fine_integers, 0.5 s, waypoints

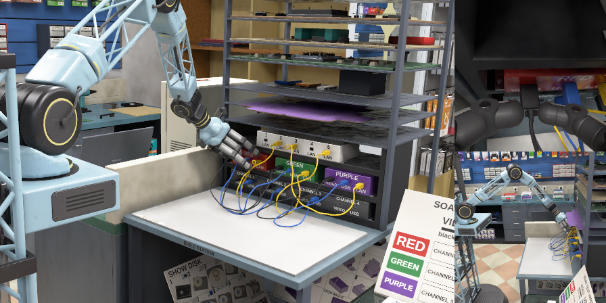R 914 263 132, 67 -14 -73, -7 -99 13, 13, tips 0 -18 157, 30 95 176, 0 18 161, -30 94 176. Base. Camera -443 -998 579, 71 67 -23, 69 -72 3
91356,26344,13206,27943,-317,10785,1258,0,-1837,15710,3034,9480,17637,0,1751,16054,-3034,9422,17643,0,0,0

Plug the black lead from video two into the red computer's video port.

91255,26403,13258,27942,-361,10803,1412,0,-1905,15699,3034,9539,17632,0,1851,16100,-3034,9434,17634,0,0,-2
